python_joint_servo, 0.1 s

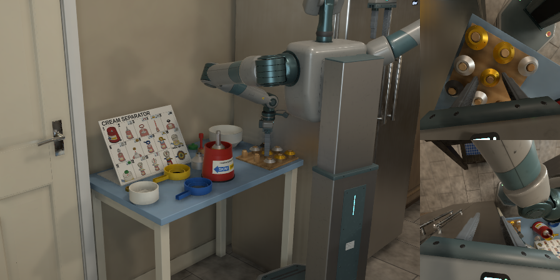R joints 51 135 3 131 154 -108 31, 132 -397 618, 0 0 -100, 0 100 0, 60. L joints 80 4 -117 98 -104 65 -30, 468 -64 32, -1 1 -100, -77 64 2, 70. Torso joints 785. Base. Camera -1439 1388 883, 82 -48 -32, -51 -86 0
right.servo_j([0.890, 2.352, 0.044, 2.287, 2.694, -1.886, 0.542])
right.gripper.move(0.060)
left.servo_j([1.398, 0.062, -2.036, 1.710, -1.818, 1.141, -0.525])
left.gripper.move(0.070)
torso.move(0.785)
base.move(0.000, 0.000, 0.000)

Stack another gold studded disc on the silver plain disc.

left.servo_j([1.393, 0.062, -2.039, 1.707, -1.825, 1.137, -0.524])
